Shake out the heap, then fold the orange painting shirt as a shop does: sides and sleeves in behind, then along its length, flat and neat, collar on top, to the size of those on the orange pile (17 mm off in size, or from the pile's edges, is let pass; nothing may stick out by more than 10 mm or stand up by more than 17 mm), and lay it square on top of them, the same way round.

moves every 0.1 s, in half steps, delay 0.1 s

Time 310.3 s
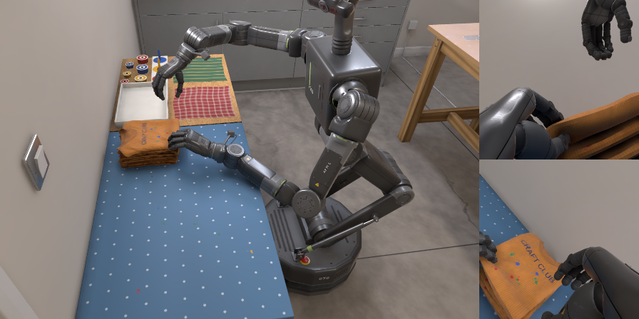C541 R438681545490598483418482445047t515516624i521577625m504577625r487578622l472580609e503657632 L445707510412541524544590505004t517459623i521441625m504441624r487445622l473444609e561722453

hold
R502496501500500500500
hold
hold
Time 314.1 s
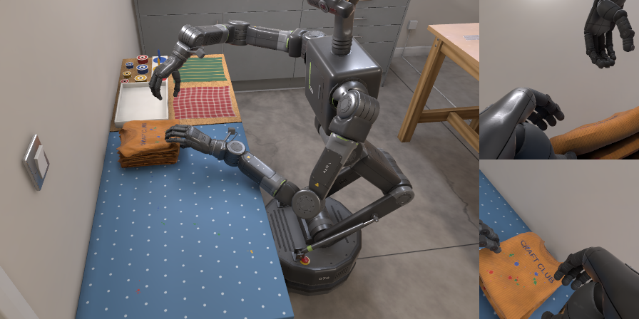C541 R437680545494599485418486445047t515516624i521577625m504577625r487578622l472580609e501656630 L446703509412541524543590505047t515484624i521423625m504423625r487422621l472421610e560720451

L527498494501500498500t499500500
L529496493502500496500t500499500
L529494493502500496500e512494477
L529492493502500495500e510490474
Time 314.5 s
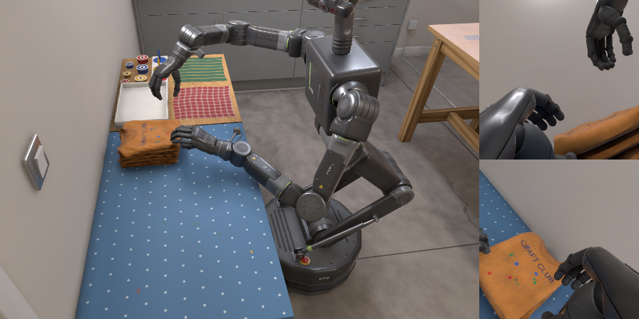C541 R437680545494599485418486445047t515516624i521577625m504577625r487578622l472580609e501656630 L452703508413542524544589506047t515484624i521423625m504423625r487422621l472421610e564721448

L523492493501500494500e503484473
L515488491497500492500e494476469
L509482491492504488500e479462458
L507476490486506483500e468446449
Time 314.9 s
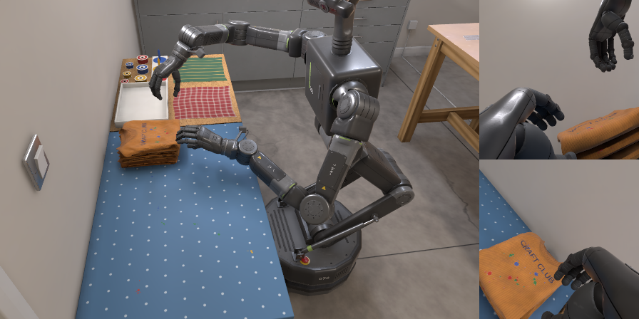C541 R437680545494599485418486445047t515516624i521577625m504577625r487578622l472580609e501655630 L456702506414546524548587506047t515484624i521423625m504423625r487422621l472421610e565717442

R500498500 L505468489479508478500
R498496499 L504464491477508474500
L503462493477510472500
R498498499 L503462493479510469500
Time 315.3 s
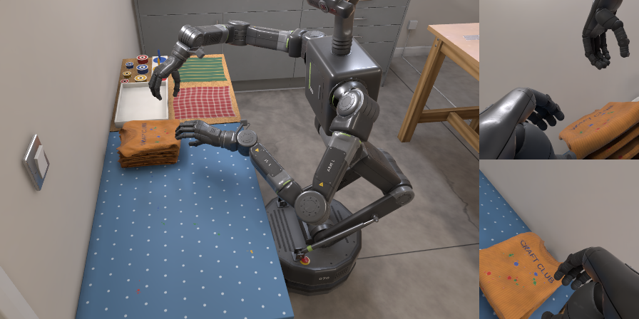C541 R436680544494599485418486445047t515516624i521577625m504577625r487578622l472580609e501656630 L457697504424561521561579492047t515484624i521423625m504423625r487422621l472420610e557703431

R497498501 L501464494483506468500
R496498500 L498468495490504469500
R496496500501500498500 L489470495492504468500
R493496501 L483470494494504469500
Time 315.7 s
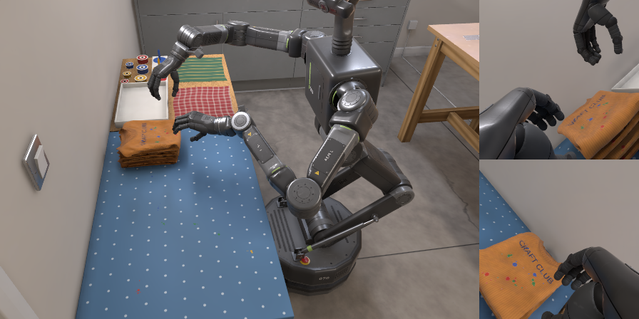C541 R435680544494599485418486445047t515516624i521577625m504577625r487578622l472580609e501656629 L458691502440579516576562480047t515484624i521422625m504423625r487422621l472420610e547686425

R490496502502500496500 L476468496496504470500
R489498504502500496500 L469470495497504468500e459438514
R488496503502500496500 L466474493496504470500
R488496501502500496500 L464474493495502472500
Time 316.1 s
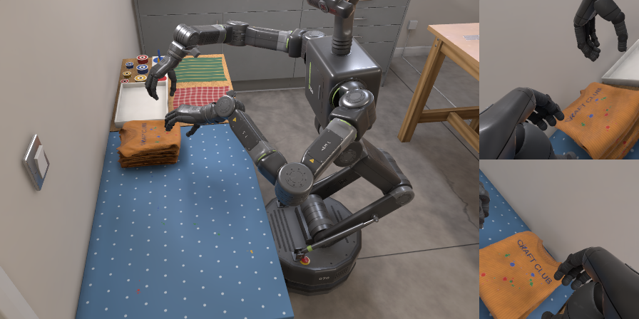C541 R433680545496599486418489444047t515516624i521577625m504577625r487578622l472580609e500655627 L453685501461591514588542476047t515484624i521422625m504423625r487422621l472420610e539673426

R488498503502500496500 L466480493496502474500
R485498504502500496500 L468484494499502478500
R486496502502500496500 L470488493499502482500
R489496500502500496500 L471490491498500486500
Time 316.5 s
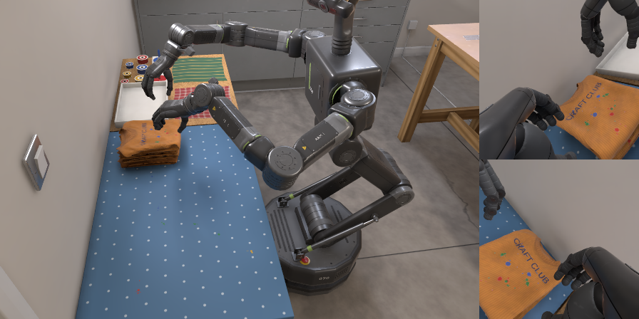C541 R430680545499599487417492444047t515516624i521577625m504577625r487578622l472580609e499654624 L446682499480597513594523473047t515484624i521422625m504423625r487422621l472420610e531664432

R488496501503500497500 L471492491498500486500
R487498501 L473496492498500486500
R486498502501500498500 L475494493499500488500
R486498502502500496500 L475494493498500490500
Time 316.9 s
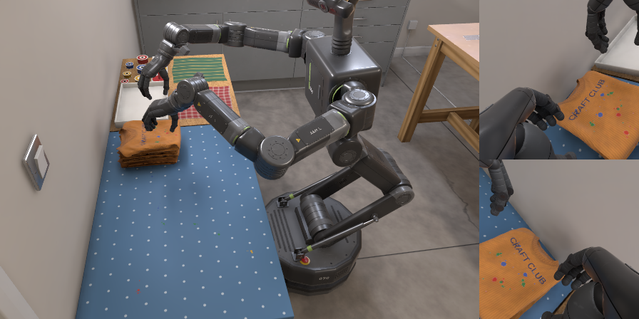C541 R427680545502599489417495444047t515516624i521577625m504577625r487578622l472580609e498653620 L440681497491599512595512473047t515484624i521422625m504423625r487422621l472420610e526661438

R487496501 L475494493497500492500
R487496499501500498500 L476496494499500493500
R488498501501500498500 L479498493499500493500
R488498501503500499500 L479496493500500496500
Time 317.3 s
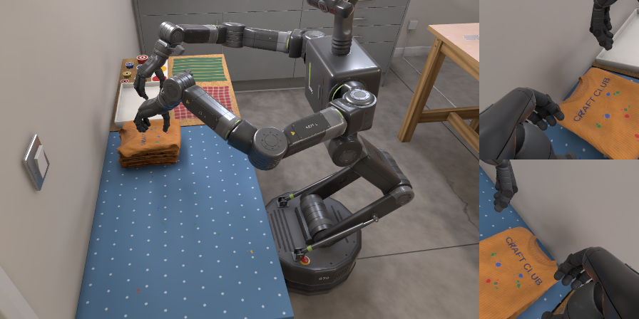C541 R423680546504599490417497444047t515516624i521577625m504577625r487578622l472580609e497652617 L434680496498599511596505472047t515484624i521422625m504423625r487422621l472420610e522658444

R488498501503500499500 L479496493500500496500
R489498500 L483496494
R491496500501500498500 L485496495499500497500
R493496501 L486498496
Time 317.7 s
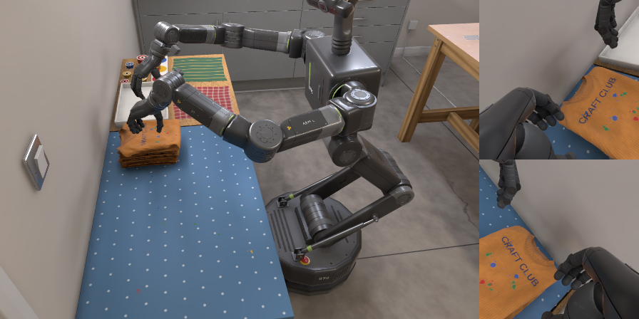C541 R421680546505599491417499444047t515516624i521577625m504577625r487578622l472580609e496652613 L430680494502599510596501472047t515484624i521422625m504423625r487422621l472420610e519656449

R496496500
hold
L503496499500498500500
hold
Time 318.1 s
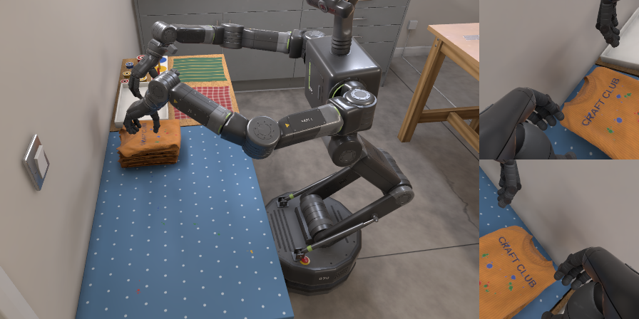C541 R419680546506599491417500444047t515516624i521577625m504577625r487578622l472580609e496651611 L428680494503599510596500472047t515484624i521422625m504423625r487422621l472420610e518655451

L503498499500500500500
hold
hold
R497502503497510501500r500499500l500499500 L498500495504490502500r500501500l500501500
R490508507494522499500t500505500i500498500m500499500r500497500l500497500e503500508 L491506490505480502500t500495500i500502500m500501500r500502500l500502500
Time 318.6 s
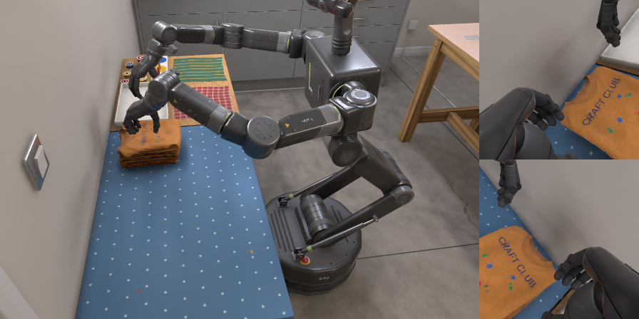C541 R419680546506599491417500444047t515516624i521577625m504577625r487578622l472580609e496651611 L428680493503599510596500472047t515484624i521422625m504423625r487422621l472420610e518655451

R487514510491528500500t500502500m500498500l500498500 L489510486507472503500t500498500m500502500l500500499e503504493
R483514508491530500500t500504500r500496500l500497500 L486512487507470503500t500497500r500503500l500503500e505504494
R484518506491532500500t500509499i500495500m500496500 L487516485509468504500t500491498i500505499m500504499r500503500
R482522505491534500500t499504500m500495500r500497500l500496500 L485522485510466502500t500496500i500505500m500505500r500504500l500505500
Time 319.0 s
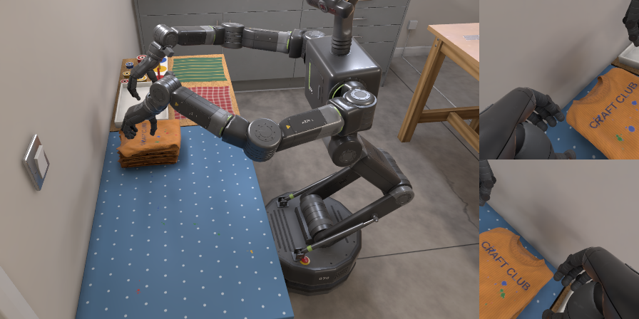C541 R416683547504599485408497460042t516519624i521576625m504576625r487575622l472577609e496652614 L425682491499599515599503490042t515481624i521424625m504424625r487424621l472422609e519656449

R482524505491532500500t500503500i500498500m500498500 L485524485508468501500t500497500i500502500m500501500
R483528503493528501500t500507499i500495499m500497499r500496500l500496500 L485524489507472503500t500494500i500503500m500502500r500504500l500504500
R484528502495524502500t500499500i499500500m500499500 L486526492505476502500t500499500i500503500m500503500
R484528502495520502500t500504500i500497500m500498500r500496500l500497500 L486528492505480502500t500498500i500502500m500502500r500503500l500503500
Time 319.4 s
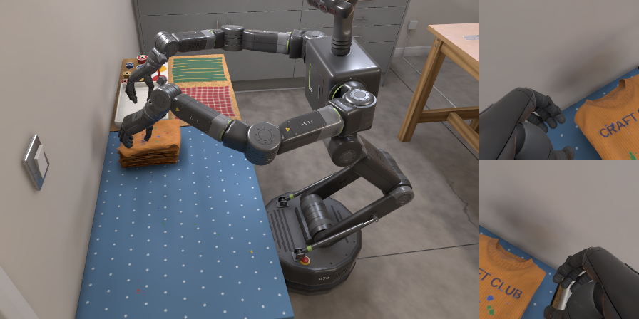C541 R411688548499598478402495482032t515525624i521571625m504572625r487572622l472573609e496654613 L421688488493598521599504513033t515476624i521428625m504427625r487429621l472427609e519659449

R487530501496514500500t500498501i500500501 L487528494504488502500t500502500m500501500
R487532499t500501500 L486530496501494503500t500500501
R488530497500502500500t501508498i500496499m500497499 L488530501t500492498i500504499m500502499r500501500
R491532496t500501500i500499500m499500500 L490532502500498500500t500501500i500499500m500500501
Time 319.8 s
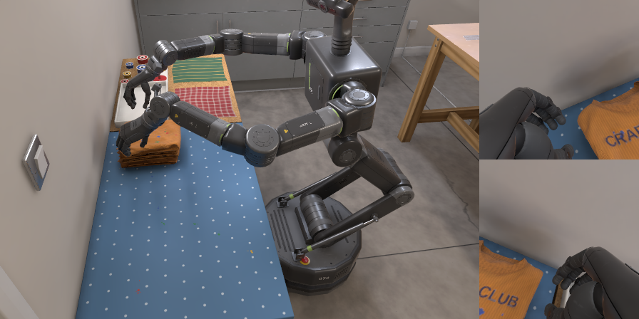C541 R408695548497597476400495493029t515526624i521570626m504570625r487568622l472571609e496658611 L417694487489597522597505524030t515474624i521430625m504429625r487431621l472430609e519662451

R494530495t500507499i500496499m500498500 L492528503t500494499i500504500m500503500
R496528494t499496501i500500501 L494528504t500504502i500499501m500501501
R496524494 L496526505t500498500i500501500m500501499
R498520495 L497522503t500504501m500501500
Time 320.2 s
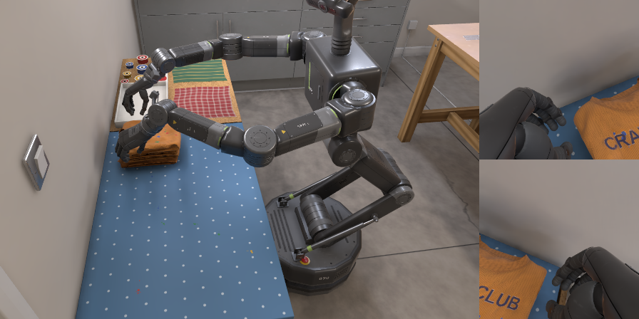C541 R406702547497597476400495493021t515531623i521566625m504568625r487568622l472571609e495661608 L415701487489597522597505524023t515470624i521433625m504432625r487432621l472430609e518665454

R499510497 L499510502t500502500
R503502499
hold
hold
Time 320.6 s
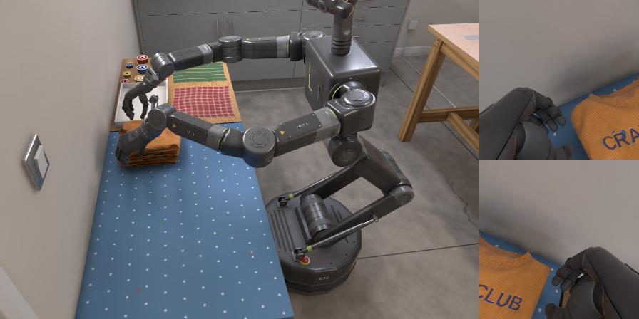C541 R405705546497597476400495493025t515527624i521567626m504568625r487568622l472571609e495663606 L414704488489597522597505524026t515473624i521432625m504432625r487432621l472430609e517666455

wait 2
R503498499 L502498501
R503498497 L503500503
R504500495 L502500505
R505500494 L501502507
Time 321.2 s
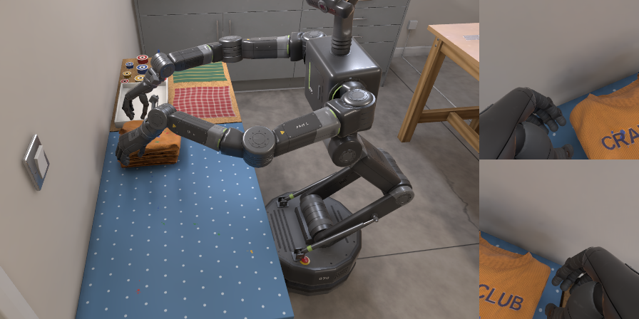C541 R405705545497597476400495493026t515527624i521567626m504568625r487568622l472571609e495663606 L414705488489597522597505524026t515474624i521432625m504432625r487432621l472430609e517667455

R503502493 L501502507
R502502495 L503502508
R502502495 L502502505
R504502495 L501504507
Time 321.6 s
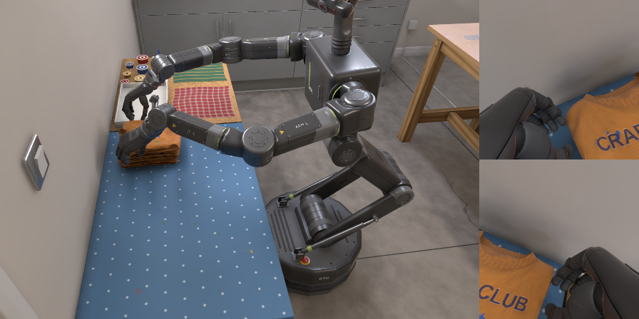C541 R405706544497597476400495493026t515527624i521567626m504568625r487568622l472571609e495663605 L414705490489597522597505524026t515474624i521432625m504432625r487432621l472430609e517667456

R504502495 L501504507
R504502495 L503504508
R502502495 L503502508
R502502495 L501502507
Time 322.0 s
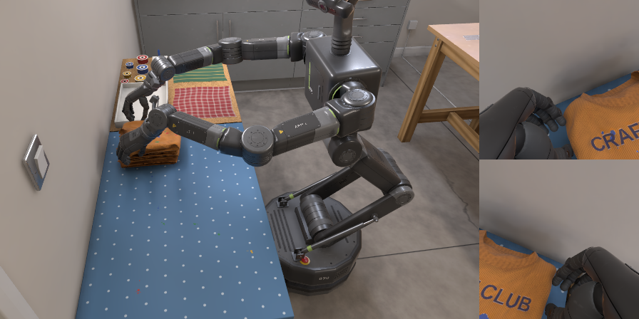C541 R405707543497597476400495493026t515527624i521567626m504568625r487568622l472571609e495664605 L414707491489597522597505524026t515474624i521432625m504432625r487432621l472430609e517667457

R504500495 L501502507
R504500495 L501502507
R504500495 L503500508
R502500495 L501500507
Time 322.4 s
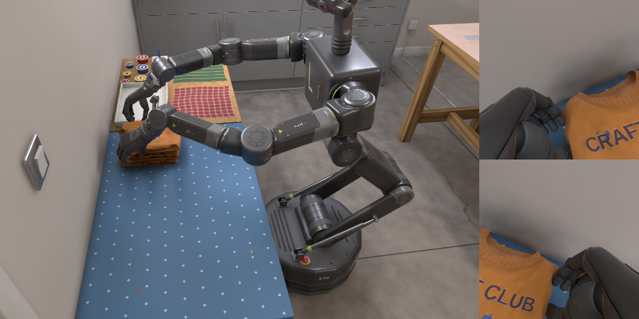C541 R406708542497597476400495493026t515527624i521567626m504568625r487568622l472571609e495664604 L413708493489597522597505524026t515474624i521432625m504432625r487432621l472430609e516668459

R503500497 L502500505
R503500497 L502500505
Le498494504
hold
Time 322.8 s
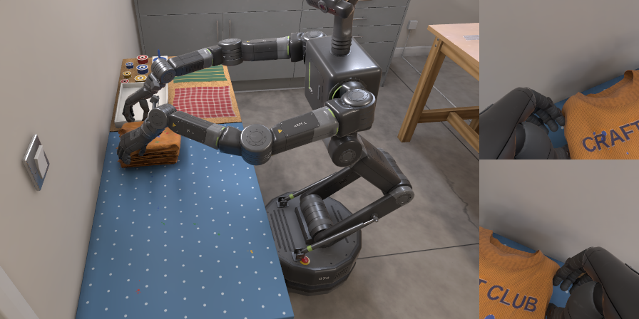C541 R406708541497597476400495493026t515527624i521567626m504568625r487568622l472571609e495664603 L413708494489597522597505524026t515474624i521432625m504432625r487432621l472430609e516668459

Li500500501
hold
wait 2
R502498505497500501500 L503500493
R501498512 L504500486i500501499
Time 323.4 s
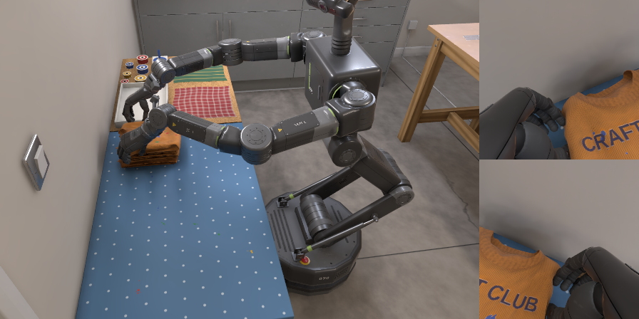C541 R406708541497597476400495493026t515527624i521567626m504568625r487568622l472571609e495664603 L413708494489597522597505524026t515474624i521432626m504432625r487432621l472430609e516667459

R500500515e499496506 L506500483
R500498515 L506498481
R501494518 L509496475500502500500i500499500
R502490521 L510494474
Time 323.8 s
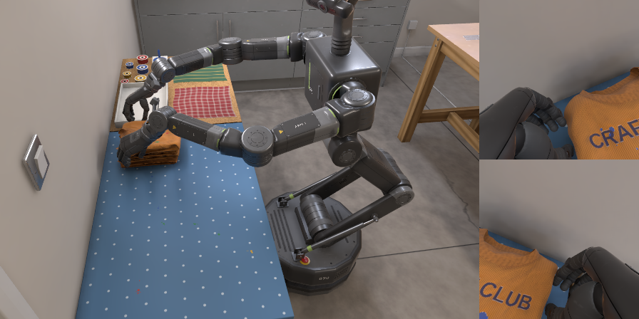C541 R405709544496597475400495493026t515527624i521567626m504568625r487568622l472571609e495664605 L414709491489597522597505524026t515474624i521433625m504432625r487432621l472430609e517668457

R504488520 L509490475
R504484515 L507486484
R506480511502496501500 L509480491500502500500
R508476506503492499500 L510476498498508499500
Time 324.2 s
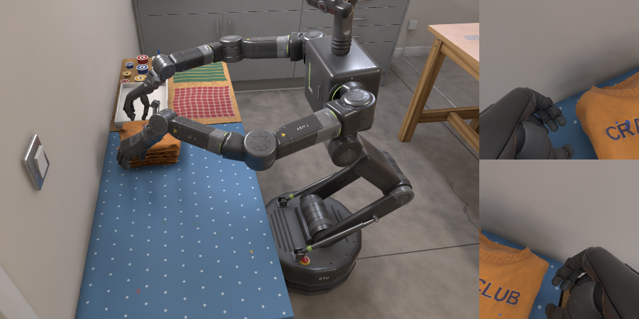C541 R405707548496597475400495493026t515527624i521567626m504568625r487568622l472571609e496663609 L415707486489597522597505524026t515474624i521433625m504432625r487432621l472430609e518668453

R512470503504488500500 L513472501496512498500
R514468502504484500500 L513468501494516499500
R514466502506480501500 L515464500494518499500
R516464503506480501500 L516462503495520498500
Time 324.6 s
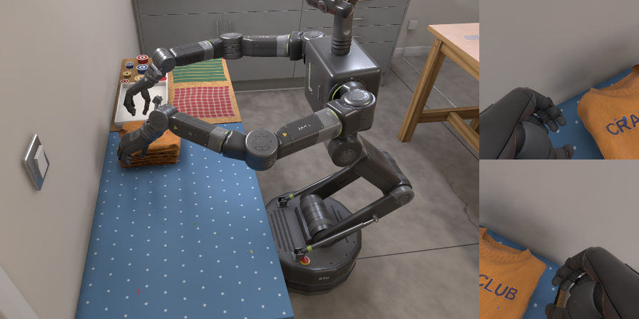C541 R407701549498597477401495485026t515527624i521567626m504568625r487568622l472571609e496661611 L417702486492598521599505516026t515474624i521433625m504432625r487432621l472430609e519666451

R516466503507482499500 L516464503495520498500
R516468503505482498500 L516466503495518498500
R517470501504484500500 L515468505495516498500
R518470499504486500500 L515470505495514498500
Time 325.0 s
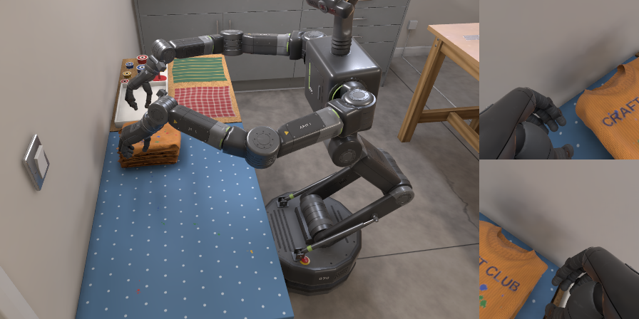C541 R410695549502598482404496471026t515527624i521567626m504568625r487568622l472571609e496658612 L420695486496598517600504501026t515474624i521433625m504432625r487432621l472430609e519662450

R518472499504486500500 L516472507496514498500
R518472499504486500500 L516472507496512498500
R517476501504488500500 L516476507496512498500e501482498
R516478498504490500500 L516478507496512498500
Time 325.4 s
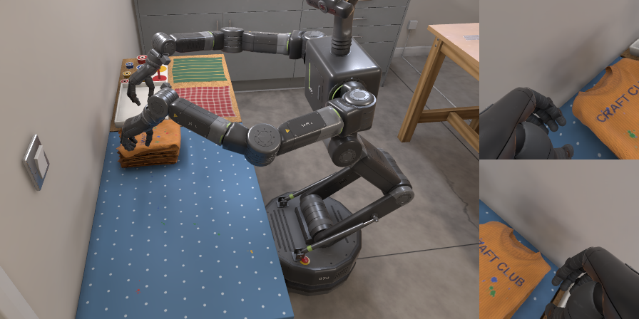C541 R413689549503599486408497461026t515527624i521567626m504568625r487568622l472571609e496656613 L423689487499599514600502491026t515474624i521433625m504432625r487432621l472430609e519660449

R515480500504490500500 L515478507496510498500
R514480498504492500500 L514480508496508498500
R513482499503492499500 L513484510498508499500
R514484498503494499500 L512486508498506499500
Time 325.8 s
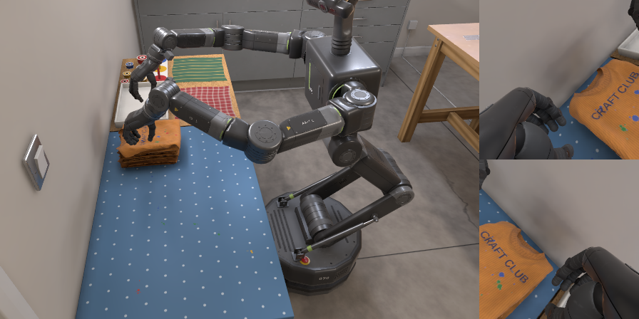C541 R416686549504599489411499454026t515527624i521567626m504568625r487568622l472571609e496653614 L426685489501599511599501484026t515474624i521433625m504432625r487432621l472430609e519656448

R509490500502496501500 L507490503498504499500
hold
hold
hold
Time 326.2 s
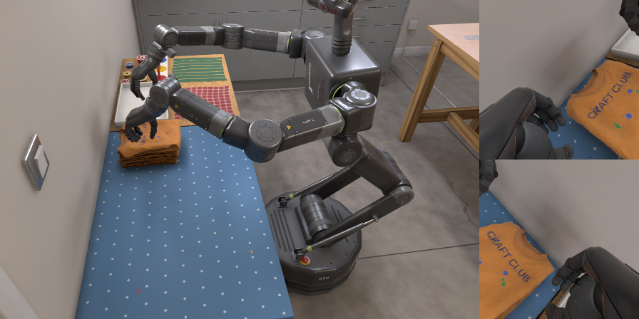C541 R417684549504599490413499451026t515527624i521567626m504568625r487568622l472571609e496653614 L427684490502599510598500480026t515474624i521433625m504432625r487432621l472430609e519656448

R503504508494496504500 L505504489504502506500
R503508519490492509500e509516533 L507510479508506512500
R501514527488490512500 L509520469510510517500
R502514529485488513500 L510522467512512518500
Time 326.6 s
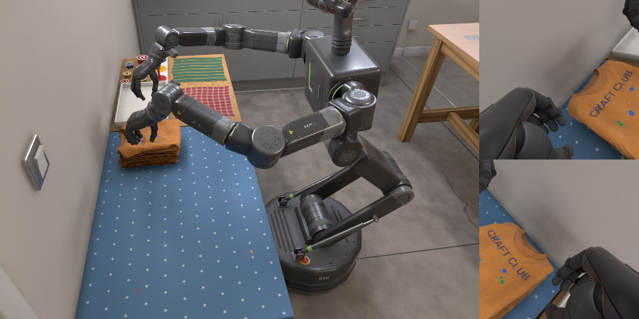C541 R417685551501599486415494448026t515527624i521567626m504568625r487568622l472571609e497655618 L427686487497599513597506478026t515474624i521433625m504432625r487432621l472430609e521658445

R503522532482486516500 L509530465513514519500
R501522531479484517500 L508530467514516522500
R501526531479484517500 L510534467516516523500
R502524529479486517500 L509534469516516523500
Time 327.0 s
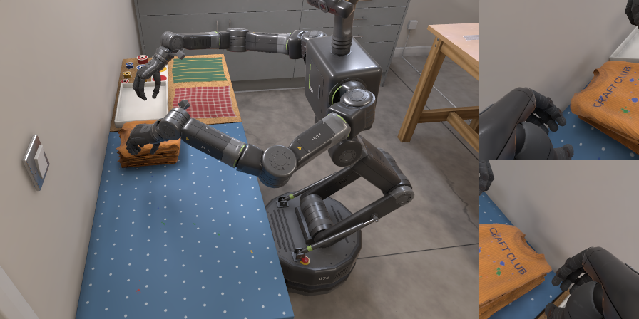C541 R417690557492596473422477442026t515527624i521567626m504568625r487568622l472571609e501662628 L428692480484596524592523469026t515474624i521433625m504432625r487432621l472430609e529668436

R503526528477486516500 L506538472516516523500
R504528526477486516500 L502538475514516522500
R502528525480488515500 L502538477513514519500
R502526521483490514500 L503534479514514517500
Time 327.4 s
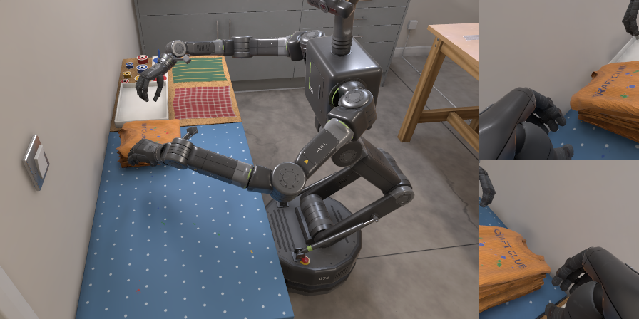C541 R417696563485589457432459439026t515527624i521567626m504568625r487568622l472571609e507673634 L429700475472589536583541462026t515474624i521433625m504432625r487432621l472430609e536679432

R502520516484490511500 L503530484512514516500
R503518512488492508500 L503524488510510513500
R504510506493496506500 L502514496506506507500
L501504498501502503500
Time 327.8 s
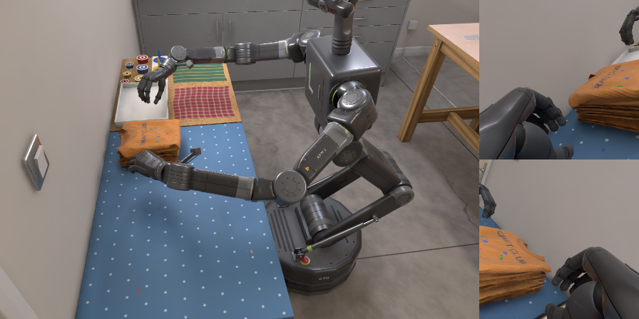C541 R416700566481583447439448440026t515527624i521567626m504568625r487568622l472571609e510681635 L429706472467582546575553459026t515474624i521433625m504432625r487432621l472430609e538687434

hold
hold
R497498492503504497500 L498496505497494497500
R493498486507508494500m500499500l500499500 L493496510494488493500i500501500m500501500l500501500
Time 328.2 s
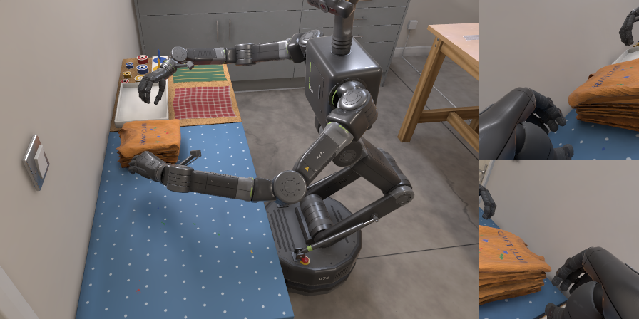C541 R416700566481582447439447440026t515527624i521567626m504568625r487568622l472571609e510682635 L428706472467582546575553459026t515474624i521433625m504432625r487432621l472430609e538688435

R490496483510512493500 L492496514493486492500t500496499
R488498482510516493500i500499499r500499500 L489496515493484490500t500499500r500501500e490474493
R487500479510518491500l500499500e483468490 L487496518492480488500t500497500e484468497
R486502476513518490500m500501500 L486496518491478485500t500494499i500502500m500502500l501501500
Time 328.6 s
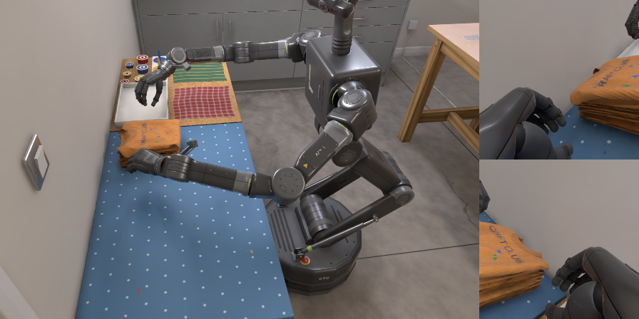C541 R414701562481587454431455444025t515527624i521566625m504567625r487567622l472570609e508679634 L426706474468587538582545466024t515472624i521433625m504433625r487433621l472431609e537684434

R485500476514520489500t501504499i500497500m500499500 L487494520491478485500t500499500i500499500m500501500
R485504474512522488500t500501500i500500501r500499500l501499500 L484496521491478485500t500502500i500501500r500501500
R485502474510522487500t501505499i500499500 L482496520494476484500
R485504476510524487500t500499501i500501500 L482496520494474484500
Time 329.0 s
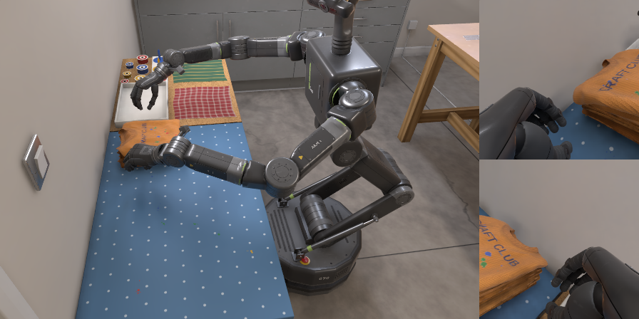C541 R410702557482592465420466451022t515529624i521565625m504566625r487566622l472569609e504672629 L422706478473592528591534477022t515471624i521434625m504435625r487434621l473431609e532678435

R485506476510524487500 L482496520494474484500
R486506476511524485500 L482498520494474484500
R486506476509524484500 L483498519497474483500
R488506477508524486500 L485500519498476486500
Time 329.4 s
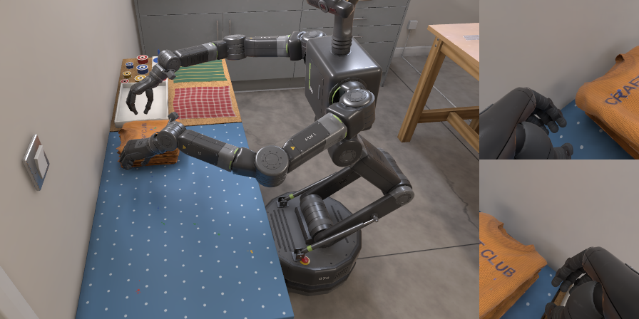C541 R407704552488596475409479464023t515528625i521566625m504566625r487566622l473568609e499667621 L418707482480596520597522494023t515472624i521435625m504434625r487434621l473432609e526673442

R489508480508524488500 L486502518498476486500
R490506483505524489500 L486504516498478486500
R492508483505522489500 L487502514498480486500
R492508483505520489500 L489502515499480488500
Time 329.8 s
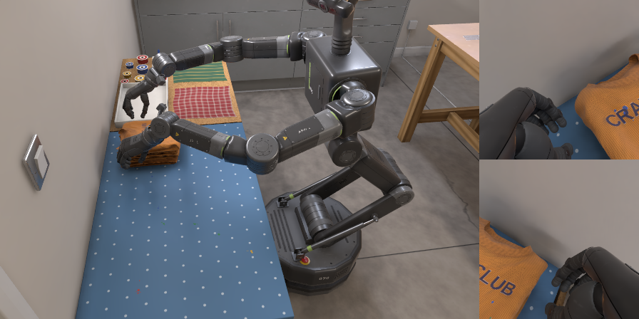C541 R404707548493598481403489480023t515528625i521566625m504566625r487566622l473568609e496664610 L415708485488598516599511511023t515472624i521435625m504434625r487434621l473432609e520670451

R493506486504516491500 L490504513500482491500
R496506489503514493500 L491504509500486491500
R501502494502508495500
hold
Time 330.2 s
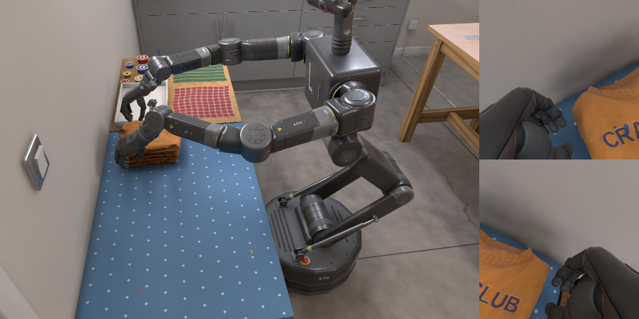C541 R402708546498599484401496491023t515528625i521566625m504566625r487566622l473568609e495663600 L412709487493599515597503522023t515472624i521435625m504434625r487434621l473432609e516667461

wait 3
R502498501
L504498502
R503498497 L503498503
L502496505
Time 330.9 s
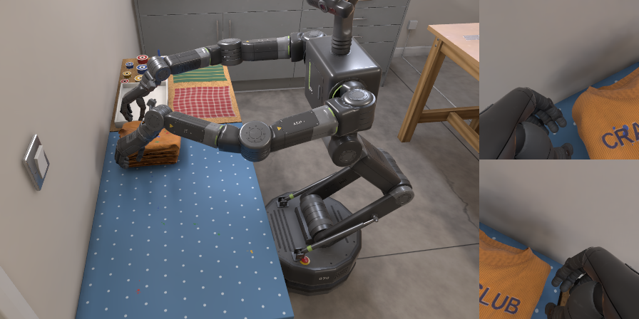C541 R402708546498599484400497491023t515528625i521566625m504566625r487566622l473568609e495662599 L412709488493599515597503522023t515472624i521435625m504434625r487434621l473432609e515667461

R504498495 L501496507
R504498495 L503496508
R504498495499502502500 L502498510
R504498495 L502498510
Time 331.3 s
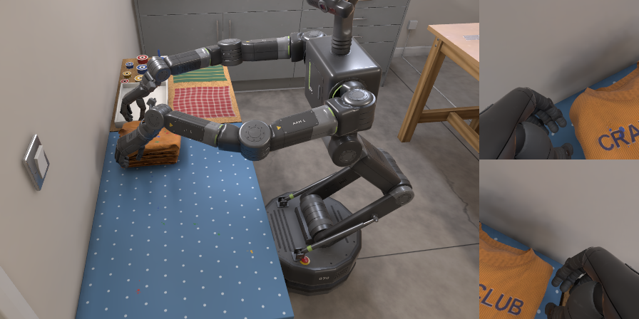C541 R403709545498599484400497491023t515528625i521566625m504566625r487566622l473568609e495662598 L412709489493599515597503522023t515472624i521435625m504434625r487434621l473432609e515666462

R504498495 L502496510
R505496494 L502496510
R505496494 L500498509
R503496493 L500498509
